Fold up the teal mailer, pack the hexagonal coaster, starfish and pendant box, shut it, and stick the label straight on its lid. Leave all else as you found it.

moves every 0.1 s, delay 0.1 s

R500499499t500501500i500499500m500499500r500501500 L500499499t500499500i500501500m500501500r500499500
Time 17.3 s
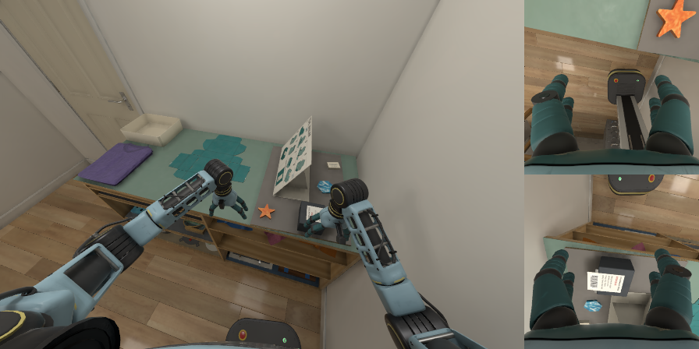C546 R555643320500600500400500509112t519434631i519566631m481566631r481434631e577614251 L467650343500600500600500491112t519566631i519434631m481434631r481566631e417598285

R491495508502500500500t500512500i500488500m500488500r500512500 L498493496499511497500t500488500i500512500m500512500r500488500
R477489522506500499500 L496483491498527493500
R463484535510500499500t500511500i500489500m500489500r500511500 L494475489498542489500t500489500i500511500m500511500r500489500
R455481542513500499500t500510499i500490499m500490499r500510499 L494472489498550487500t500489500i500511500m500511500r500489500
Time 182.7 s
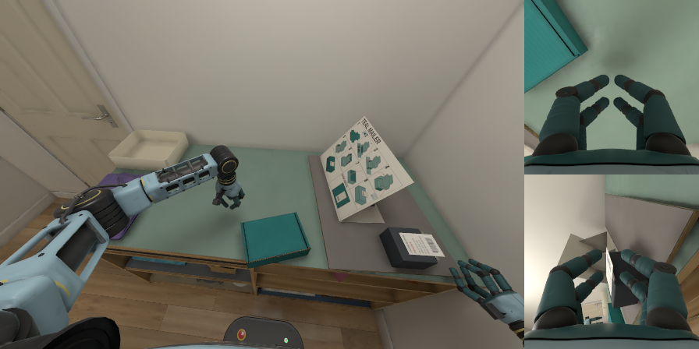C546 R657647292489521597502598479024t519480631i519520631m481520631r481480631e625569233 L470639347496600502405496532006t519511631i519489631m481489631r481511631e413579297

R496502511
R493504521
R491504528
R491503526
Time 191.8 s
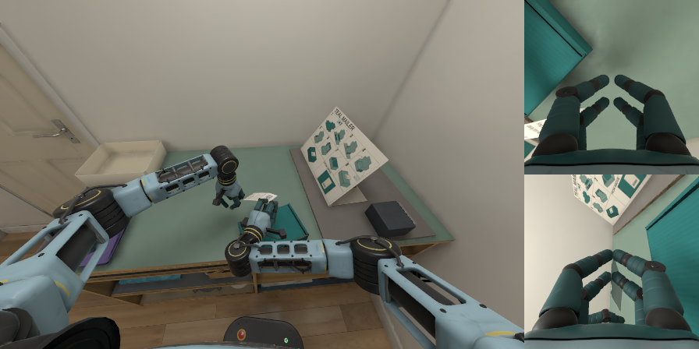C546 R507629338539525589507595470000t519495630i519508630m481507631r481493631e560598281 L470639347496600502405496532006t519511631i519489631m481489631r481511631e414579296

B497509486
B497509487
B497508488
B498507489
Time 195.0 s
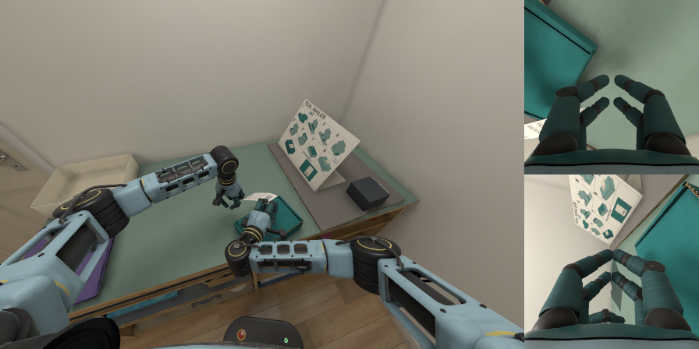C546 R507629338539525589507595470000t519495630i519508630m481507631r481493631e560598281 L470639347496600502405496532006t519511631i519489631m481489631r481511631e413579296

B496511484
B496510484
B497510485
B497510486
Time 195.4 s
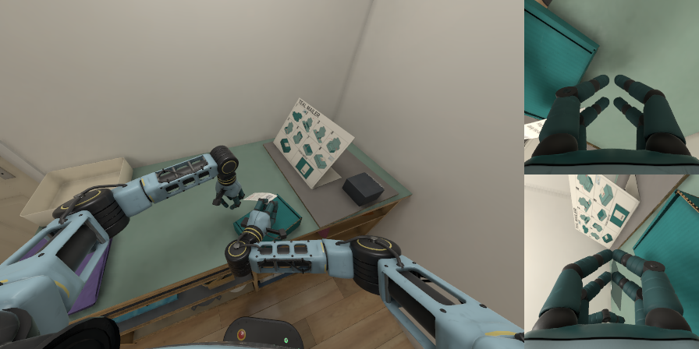C546 R507629338539525589507595470000t519495630i519508630m481507631r481493631e560598281 L470639347497600502405496532006t519511631i519489631m481489631r481511631e414579296

B497510486
B497509487
B498508487
B498508488
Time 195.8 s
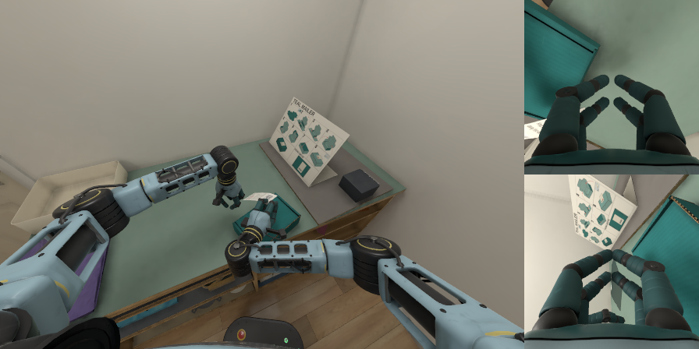C546 R507629338539525589507595470000t519495630i519508630m481507631r481493631e560598280 L470639347497600502405496532006t519511631i519489631m481489631r481511631e414579296

B498507489
B497506491
B498505492
B498505493
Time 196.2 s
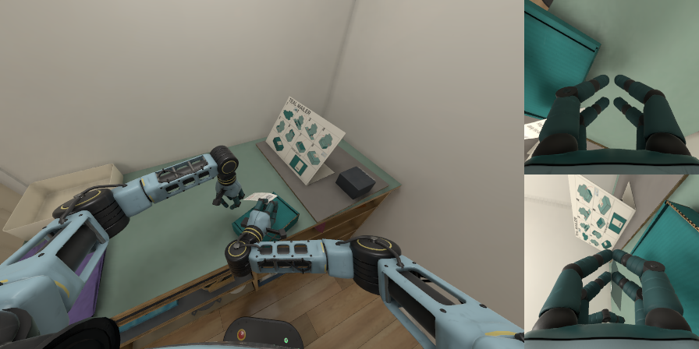C546 R507629338539525589507595470000t519495630i519508630m481507631r481493631e560598280 L470639347497600502405496532006t519511631i519489631m481489631r481511631e414579296

B499504494
B499503495
B499502497
hold
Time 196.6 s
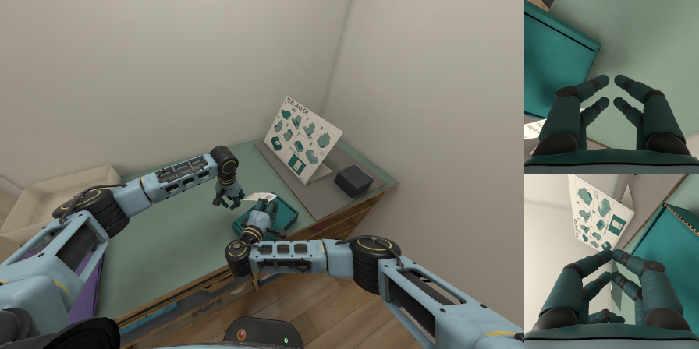C546 R507629338539525589507595470000t519495630i519508630m481507631r481493631e560598280 L470639347497600502405496532006t519511631i519489631m481489631r481511631e414579296

B500501499
hold
B500502498
B499502496
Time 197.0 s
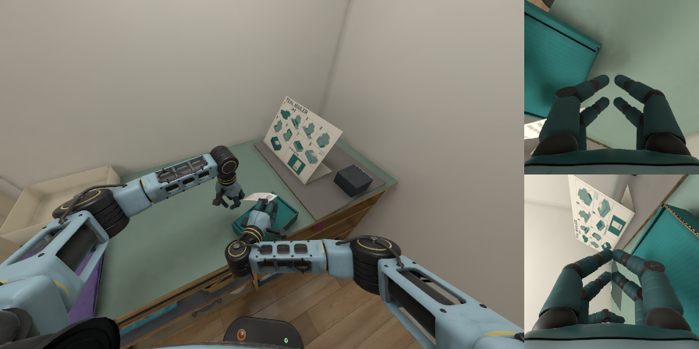C546 R507629338539525589507595470000t519495630i519508630m481507631r481493631e560598280 L470639347496600502405496532006t519511631i519489631m481489631r481511631e413579297

B499503494
B499504494
B498506493
B498506491
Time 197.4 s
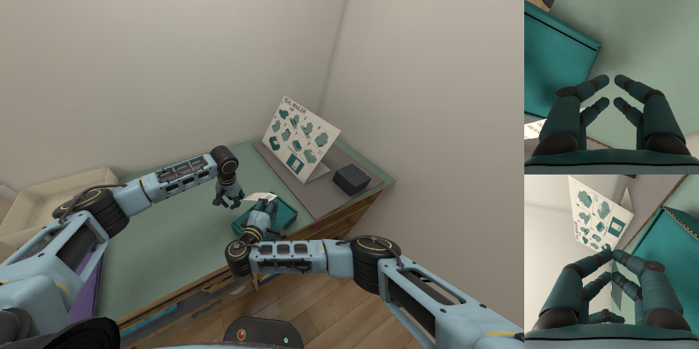C546 R507629338539525589507595470000t519495630i519508630m481507631r481493631e560598280 L470639347496600502405496532006t519511631i519489631m481489631r481511631e413579296

B498507490
B498507489
B497508488
B497509487
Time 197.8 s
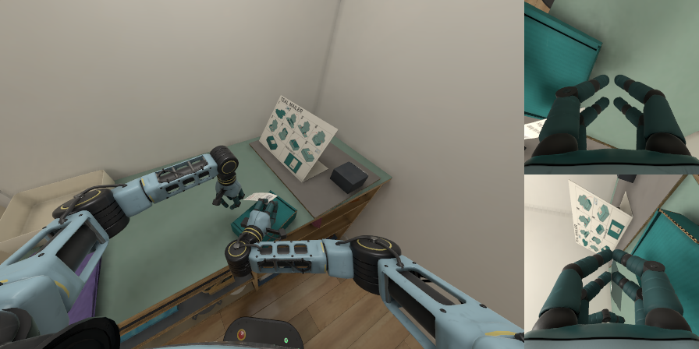C546 R507629338539525589507595470000t519495630i519508630m481507631r481493631e560598280 L470639347497600502405496532006t519511631i519489631m481489631r481511631e414579296

B497509487
B497509486
B497510485
B497511484
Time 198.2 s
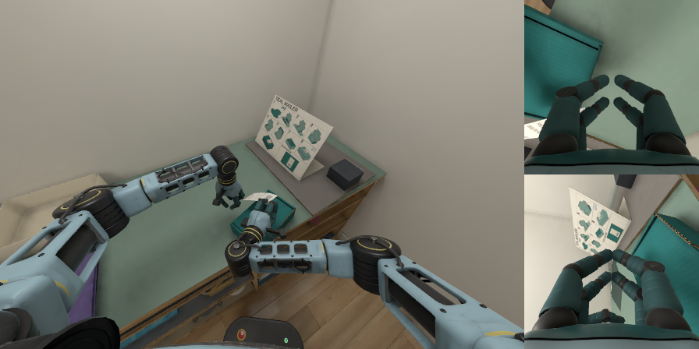C546 R507629338539525589507595470000t519495630i519508630m481507631r481493631e560598281 L470639347496600502405496532006t519511631i519489631m481489631r481511631e414579296

B496511484
B496510484
B496510484
B497511484
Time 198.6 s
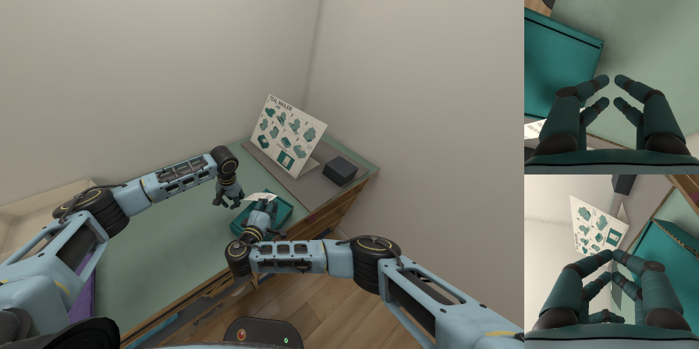C546 R507629338539525589507595470000t519495630i519508630m481507631r481493631e560598281 L470639347497600502405496532006t519511631i519489631m481489631r481511631e414579296

B497511485
B497511485
B497510485
B497510485
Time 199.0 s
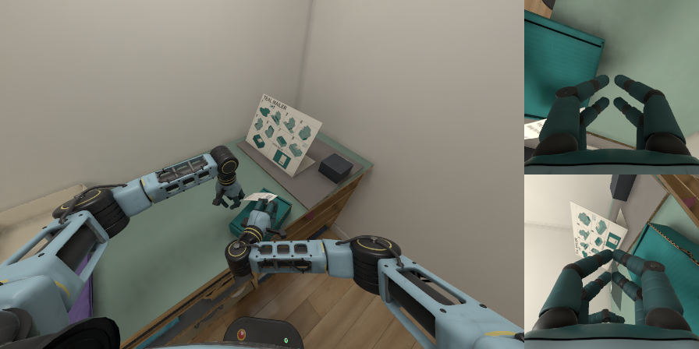C546 R507629338539525589507595470000t519495630i519508630m481507631r481493631e560598280 L470639347497600502405496532006t519511631i519489631m481489631r481511631e414579296

B497509486
B497509487
B497508488
B497508488
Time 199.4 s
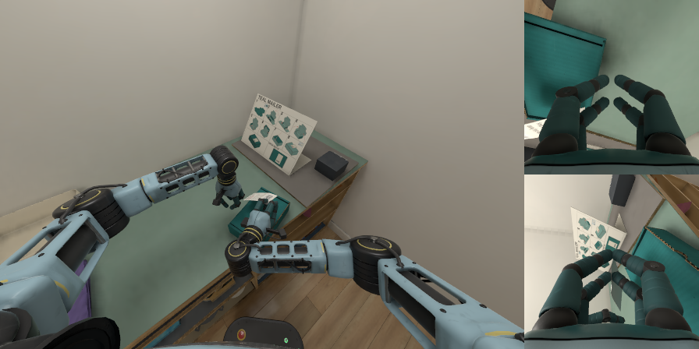C546 R507629338539525589507595470000t519495630i519508630m481507631r481493631e560598281 L470639347496600502405496532006t519511631i519489631m481489631r481511631e414579296

B498507489
B498507490
B498506492
B498505493
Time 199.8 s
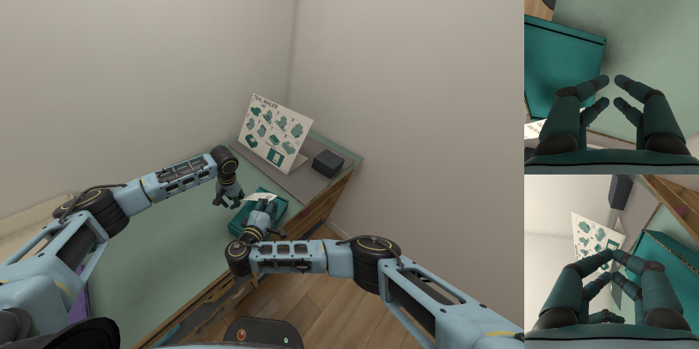C546 R507629338539525589507595470000t519495630i519508630m481507631r481493631e560598280 L470639347496600502405496532006t519511631i519489631m481489631r481511631e414579296

B499503494
B499503496
B499502497
hold
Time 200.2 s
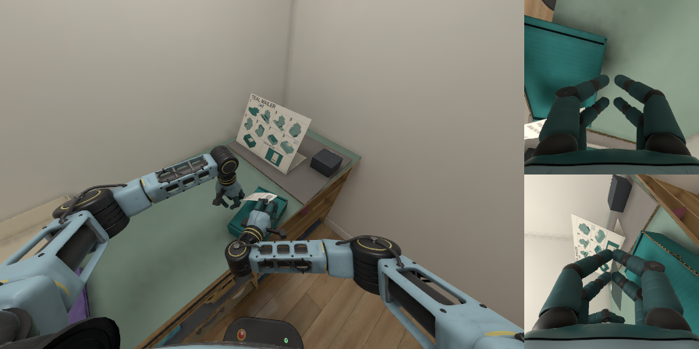C546 R507629338539525589507595470000t519495630i519508630m481507631r481493631e560598280 L470639347496600502405496532006t519511631i519489631m481489631r481511631e413579296

Ri500496499
hold
hold
R502508500497500499500
R504516502494500498500
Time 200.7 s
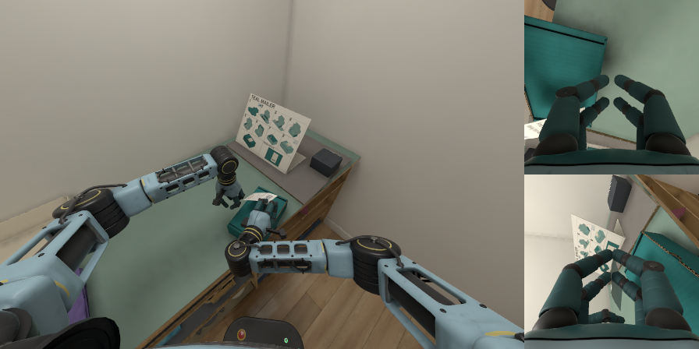C546 R507629338539525589507595470000t519495630i519508631m481507631r481493631e560598280 L470639347496600502405496532006t519511631i519489631m481489631r481511631e413579296

R505523502490500498500
R505525501488500497500
R504525499486499497500
R503525498484499497500
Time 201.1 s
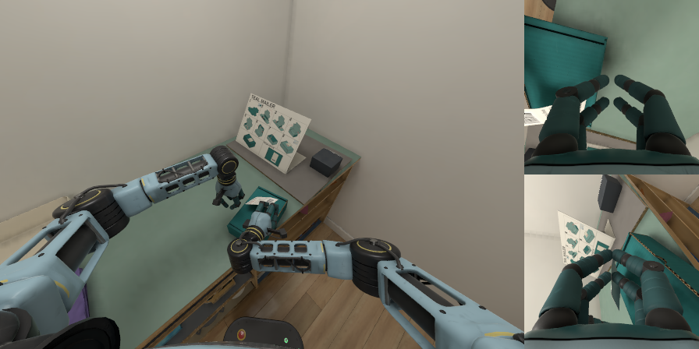C546 R509636338540533586510591460000t519495630i519508631m481507631r481493631e560599279 L470639347496600502405496532006t519511631i519489631m481489631r481511631e413579296

R502525497483499496500i500497498
R502523496482500496500
R501516496487500497500
hold
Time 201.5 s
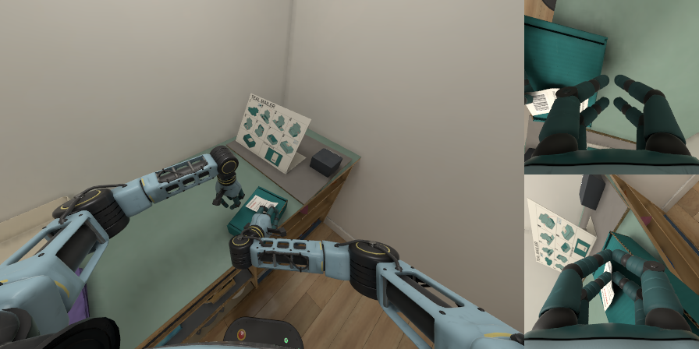C546 R509645338541547578514581444000t519495630i519508630m481507631r481493631e559600278 L470639347496600502405496532006t519511631i519489631m481489631r481511631e413579296

Ri500497499
hold
hold
hold
hold
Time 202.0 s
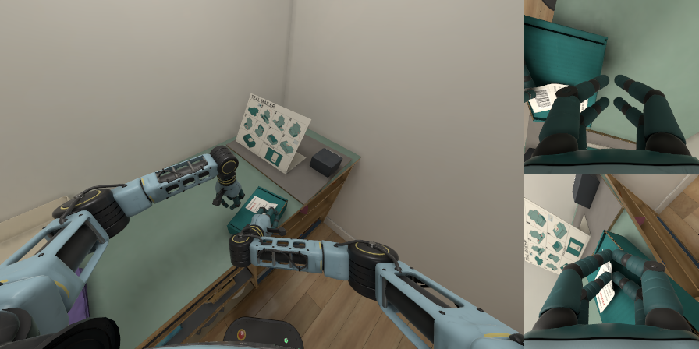C546 R509646337541550576515579440000t519495630i519508630m481507631r481493631e558600278 L470639347496600502405496532006t519511631i519489631m481489631r481511631e413579296

R502499499
hold
hold
hold
R499500498500502500500 L521505507500499500500
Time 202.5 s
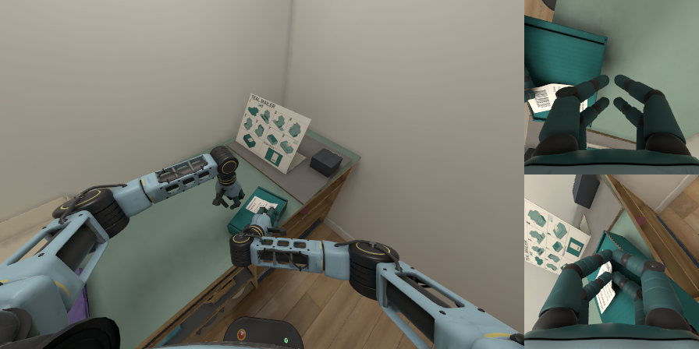C546 R509646337541550576515579441000t519495630i519508630m481507631r481493631e559600278 L470639347496600502405496532006t519511631i519489631m481489631r481511631e413579296

R497500497500503500500 L541511515500498500500
L555516522500498500500
L555518522501498500500
R501499499500501500500 L545520519501498500500
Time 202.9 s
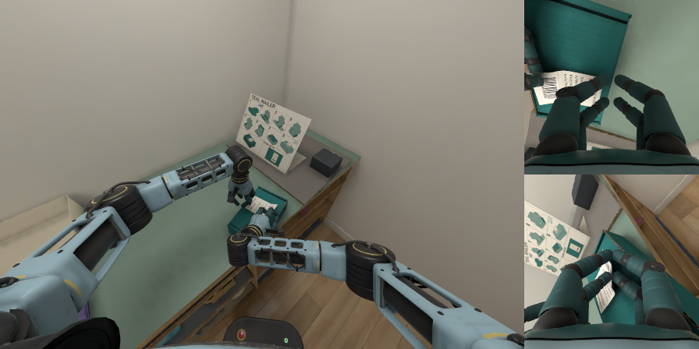C546 R509646337543550575513579440000t519495630i519508630m481507631r481493631e557600278 L482643352497600501405496530006t519511631i519489631m481489631r481511631e425580300

L533520513
Rt500503500i500496499 L520519508
L510516503
L501505497
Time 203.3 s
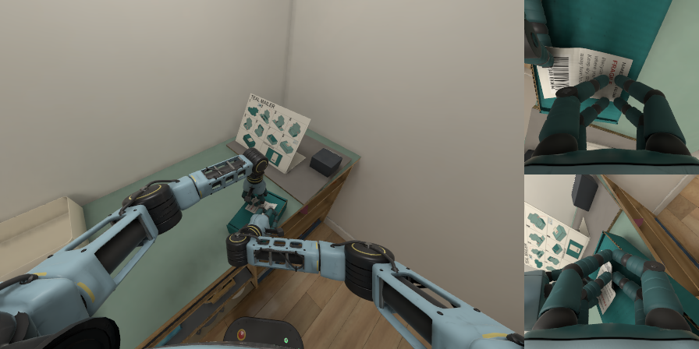C546 R508646337544550575513579440000t519495631i519508630m481507631r481493631e556600278 L492650357496600501404496529006t519511631i519489631m481489631r481511631e440581302

L496494492
L493493489
Ri500496498 L493497488
L495505490
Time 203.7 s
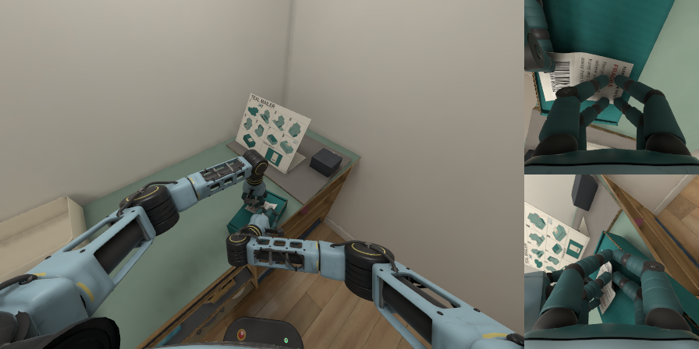C546 R508646337544550575513579440000t519495631i519508631m481507631r481493631e556600278 L491649355497600502404496529006t519511631i519489631m481489631r481511631e439582302

L497510493
L499509496
hold
hold
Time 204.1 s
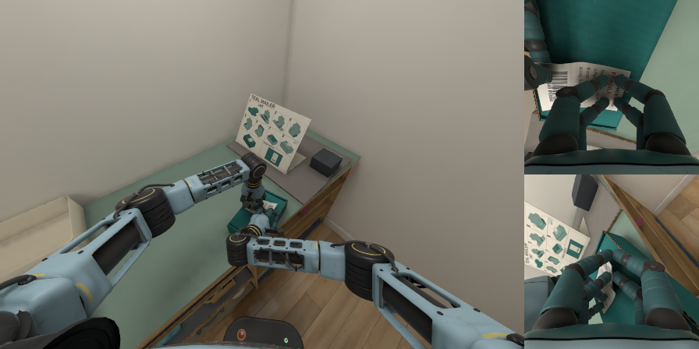C546 R508646337544550575513579440000t519495631i519508631m481507631r481493631e556600278 L490651354497600502404496529005t518511631i519489631m481489631r481511631e437583301

hold
hold
Li500499501
R500500500 Lm500499501
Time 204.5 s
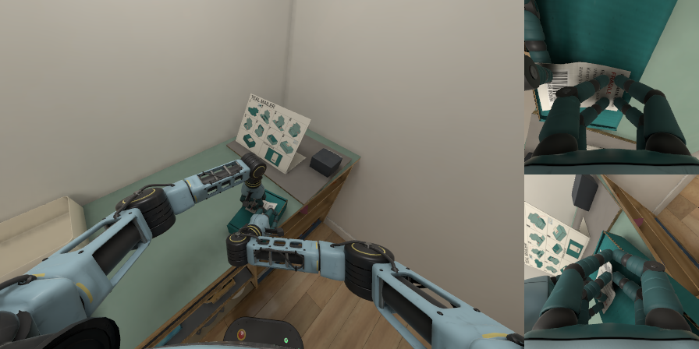C546 R508646337544550575513579440000t519495631i519508631m481507631r481493631e556600278 L490651354497600502404496529005t518511631i519489631m481489631r481511631e437583301

hold
hold
Rt500502498i500497498
hold
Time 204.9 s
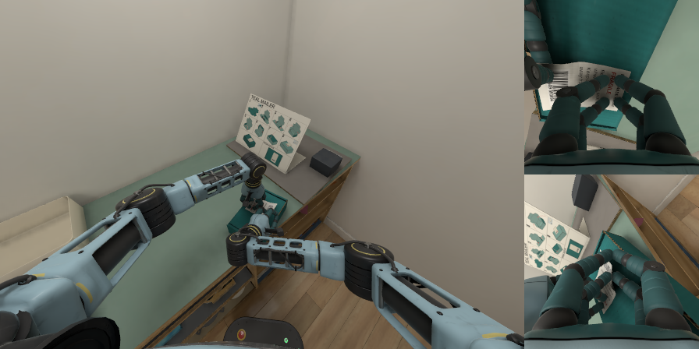C546 R508646337544550575513579440000t519495631i519508631m481507631r481493631e556600278 L490651354497600502404496529005t518511631i519490631m481490631r481511631e437583302

Lm500498501
Rt500501499 Li500498501
R500498500i500498499m500497498r500504498 Lr500501501
R500497500t500496500i500502500m500501499r500499499
R500496500t500491501i500506501m500506500r500495500
Rt500490501i500507501m500507500r500493500 Lm500497501
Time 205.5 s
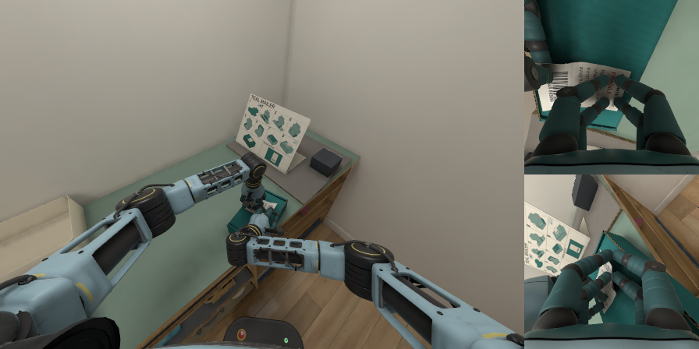C546 R508646337544550575513579440000t519493630i519509630m481508631r481493630e556600279 L490651354497600502404496529005t518511631i519490631m481490631r481511631e437583302

Rm500507501
Rt500497500m500505500
Ri500501500m500504500
Rm500503500 Li500497502
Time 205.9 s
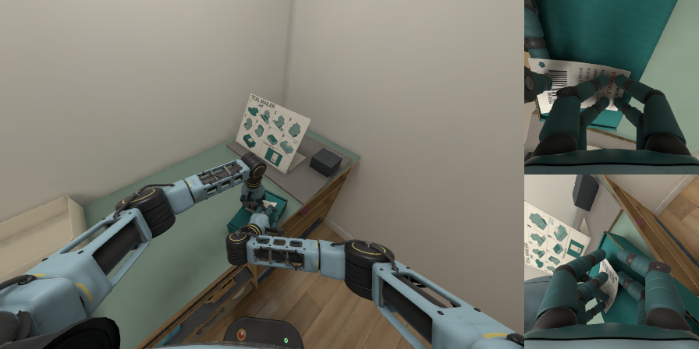C546 R508645338544550575513579440014t519485631i519515631m481514631r481487631e556600279 L490651354497600502404496529005t518511631i519489631m481489631r481511631e437583301

Rt500501500i500499500
R501499498m500501500
R502499497
R503500496m500499500 Lt501500500
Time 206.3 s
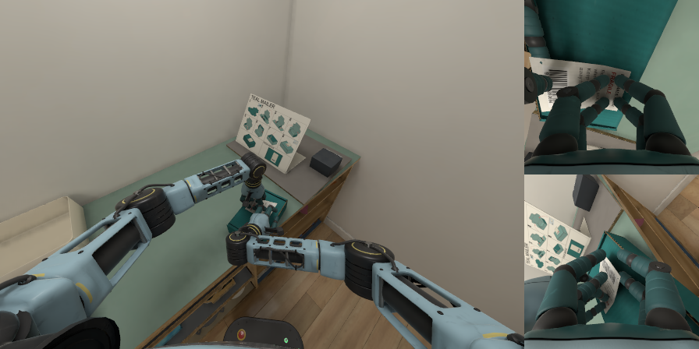C546 R508645337544550575513579440013t519485631i519515631m481516631r481486631e556600279 L490651354497600502404496529005t518511631i519490631m481489631r481511631e436583301

R503500495
R504500495 Lr500502500
R504499495
R504499496m500499500 Li500496502
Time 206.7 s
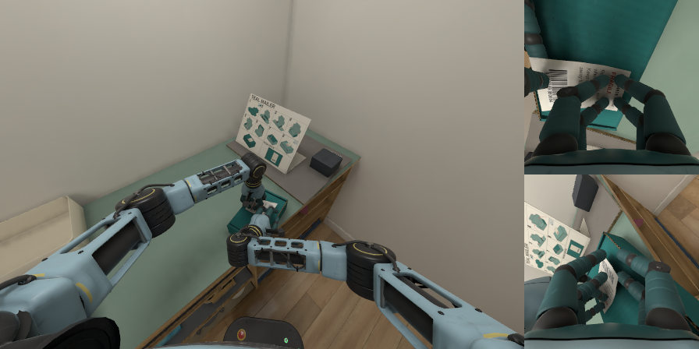C546 R509645336544550575513579440013t519486631i519514631m481515631r481486631e557600278 L491651354497600502404496529005t519511631i519490631m481489631r481511631e437583301

R503500497
R503500496 Lm500497502r500501501
R503500496 Lt500500501
Li500495502
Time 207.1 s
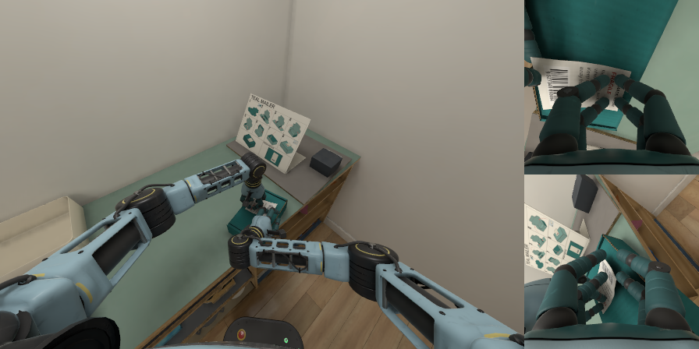C546 R510645335544550575513579440013t519486631i519514631m481514631r481486631e559601278 L490651354497600502404497529005t519511631i519490631m481489631r481512631e437583302

Lt499500501
hold
Lt499501500i500495501m500497501
Li500495501r500500501
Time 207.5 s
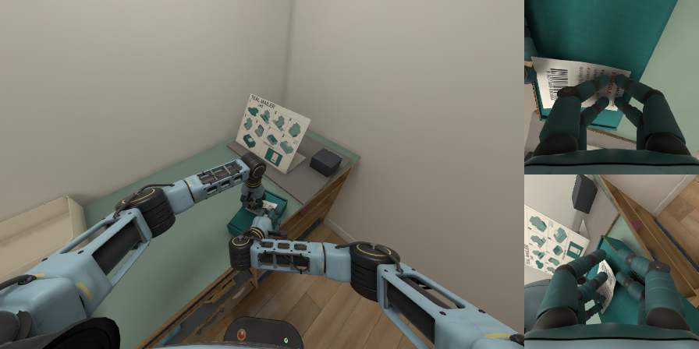C546 R511645335544550575513579440013t519486631i519514631m481514631r481486631e559601278 L490651354497600502404496529005t519511632i519489631m481489632r481512632e436583302

Lr500499500
R503500498500499500500t500492500i500507500m500508500r500492500 Li500495501
R511499490500497500500t500491500i500509500m500509500r500491500
R522497482500494500500i500508500 L501504498
R535494476500488500500 L505498497
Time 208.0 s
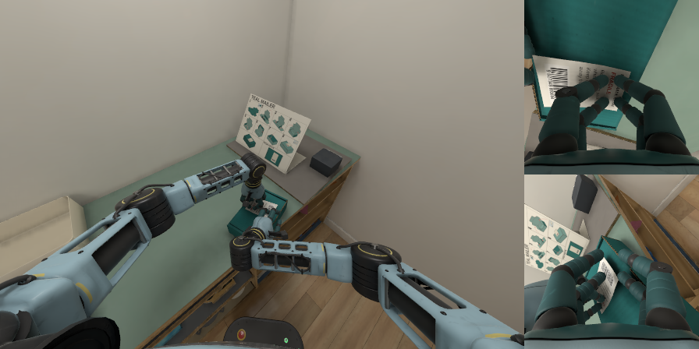C546 R512645333542550576514579440025t519479631i519520631m481520631r481480631e564601278 L491651354497600503404496529006t518511631i519488631m481488631r481511631e437583302

R545491473500482500500 L510492495
R553489471500477500500 L517491493
R552488470500476500500 L522492492i500501501m500500499
R538491477500482500500 L522499491i500503500m500502499
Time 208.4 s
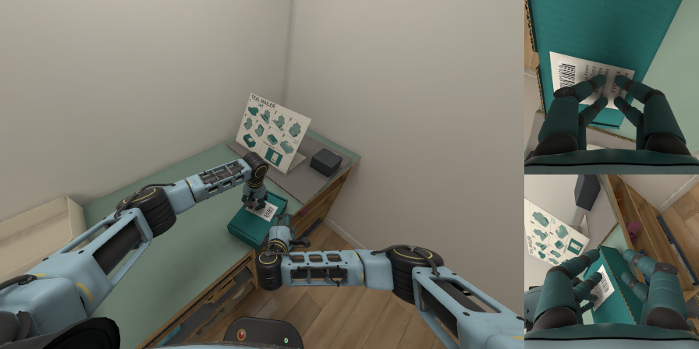C546 R524643325529550582524579444030t519477631i519523631m481523631r481477631e583598274 L493649352497600502404496529010t518511631i519485632m481487632r481511631e438583301

L519505492i500504499
L511510495
L505510497
L504501497
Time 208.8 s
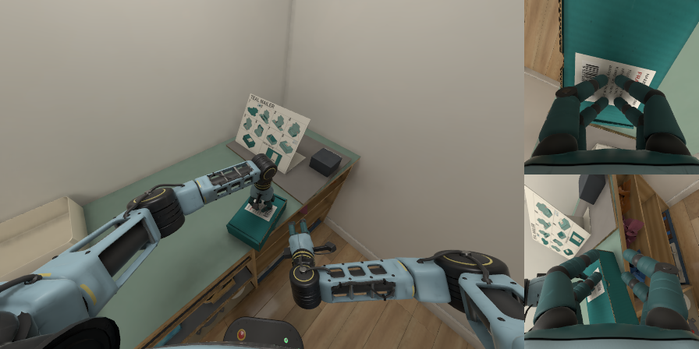C546 R533641321515550585533579448030t519477631i519523631m481523631r481477631e597592271 L499650350496600502404496529007t518512631i519488632m481488631r481511631e442584302

R499499499 L509492495
L517490493t501499500
L522493493
L522500493
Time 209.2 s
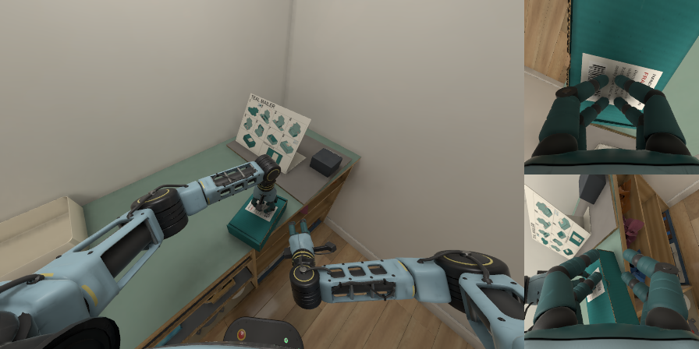C546 R533640320515550585533579448030t519477631i519523631m481523631r481477631e598592270 L502649349497600502404496529007t518512631i519489631m481489631r481511631e444583301

L519506493
L512510495
L504510496
L498501494e495499501
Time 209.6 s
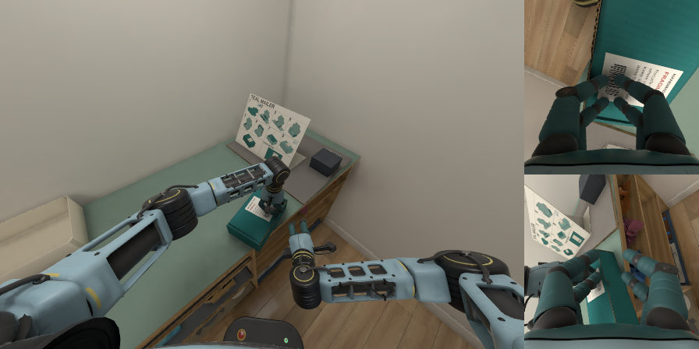C546 R533640320515550585533579448030t519477631i519523631m481523631r481477631e597592270 L509650347496600502404496529006t519511631i519489631m481489631r481511631e450584301

L494493490
L491493487t499501500
L491497487
L493506489
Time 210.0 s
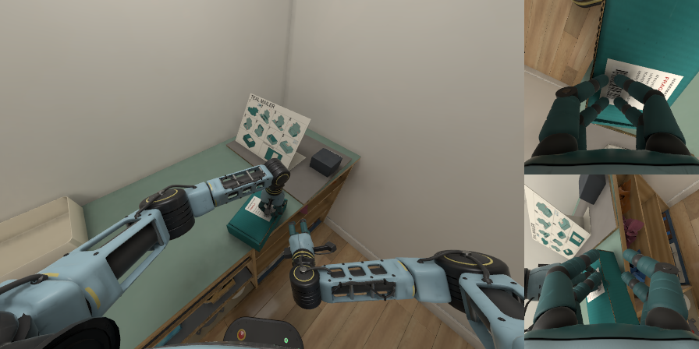C546 R533640320515550585533579448030t519477631i519523631m481523631r481477631e597592270 L508650345497600502404496529006t519511631i519489631m481489631r481511631e447583301

L496510493
L498509496
hold
Lt501500500
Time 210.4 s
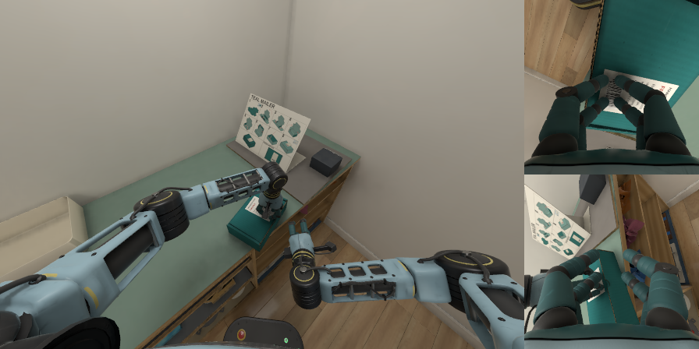C546 R533640321515550585533579448030t519477631i519523631m481523631r481477631e598592270 L507651343497600502404496529006t518511631i519489631m481489631r481511631e445585301

hold
Lt501499500
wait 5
R499500499 L493488496t500508500i500492500m500492500r500508499
L485473493t500517500i500483500m500483500r500518499
L473461490i500483500m500483500r500518499
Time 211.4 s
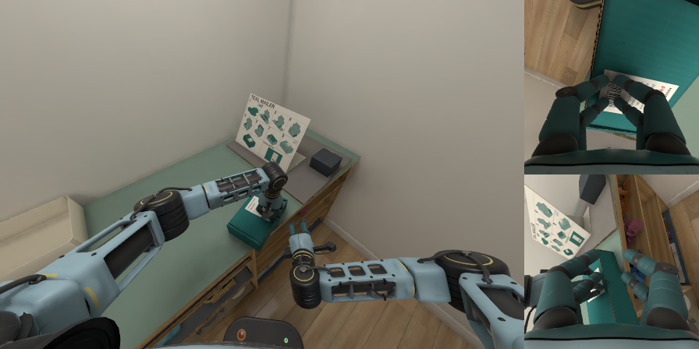C546 R533640321515550585533579448030t519477631i519523631m481523631r481477631e597592271 L506651343496600502404496529008t519512631i519488631m481488631r481512631e444585301

L462460485t500509500i500490500m500490500r500510500
L453464482t500502500i500497500m500497500r500503500
L448468480t500499500r500499501
L446470479i500501500m500501500
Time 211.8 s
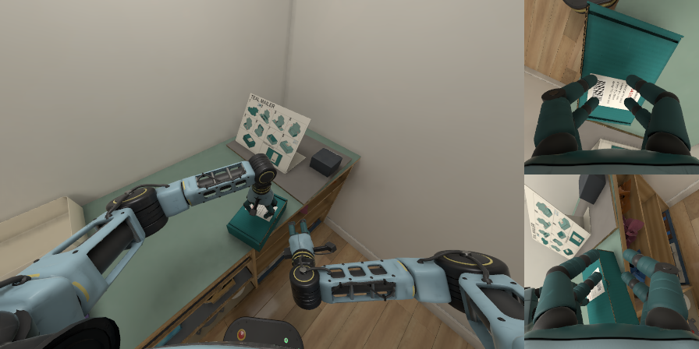C546 R533640320515550585533579448030t519477631i519523631m481523631r481477631e597592270 L496639338497600503404496529037t519527631i519473631m481473631r481527631e430583301

L445471479
L445471478
L447473479
L462480484
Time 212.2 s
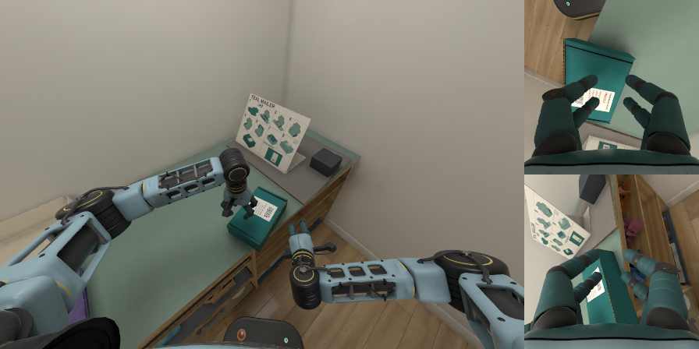C546 R533640320515550585533579448030t519477631i519523631m481523631r481477631e598592270 L478629332497600503404497529036t519526631i519474631m481474631r481526631e412580296

L479489491
hold
hold
hold
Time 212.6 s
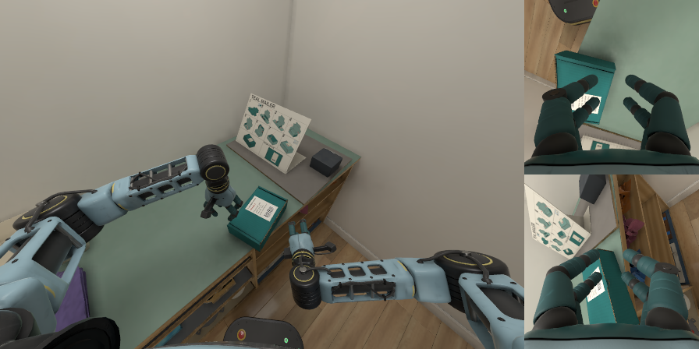C546 R533640320515550585533579448030t519477631i519523631m481523631r481477631e598592271 L469624328497600502404497529035t519526631i519474631m481474631r481526631e403577292

hold
hold
hold
L500499498
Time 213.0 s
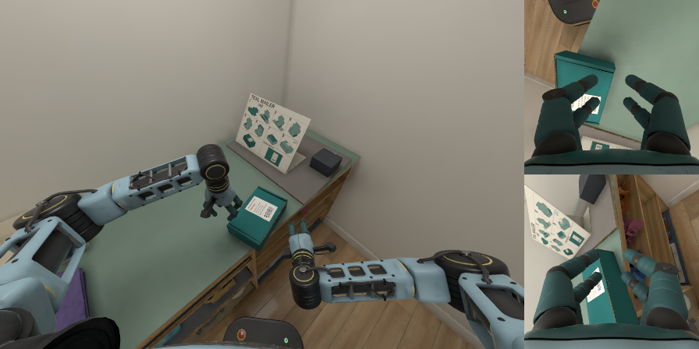C546 R533640320515550585533579448030t519477631i519523631m481523631r481477631e598592270 L469624328497600502404496529035t519526631i519474631m481474631r481526631e403577291

hold
hold
hold
hold
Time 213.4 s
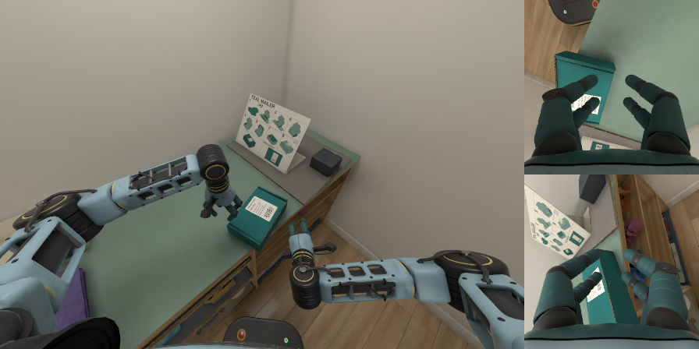C546 R533640320515550585533579448030t519477631i519523631m481523631r481477631e598592270 L469624328497600502404496529035t519526631i519474631m481474631r481526631e403577291

hold
hold
hold
hold
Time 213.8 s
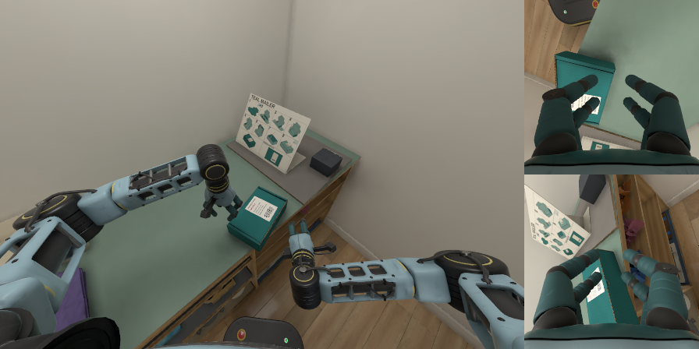C546 R533640320515550585533579448030t519477631i519523631m481523631r481477631e598592270 L469624328497600502404496529035t519526631i519474631m481474631r481526631e403577291

done
